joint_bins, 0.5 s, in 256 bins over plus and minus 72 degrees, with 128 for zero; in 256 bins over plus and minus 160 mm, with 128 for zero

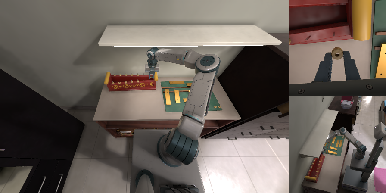R joints 31 66 73 89 115 -75 49, 623 96 168, 0 0 -100, 4 -100 0, 20. Torso joints 535. Base. Camera -5 150 775, 57 0 -82, 1 -100 0

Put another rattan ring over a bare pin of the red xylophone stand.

115 132 125 122 125 130 136 37 128 128 128 128
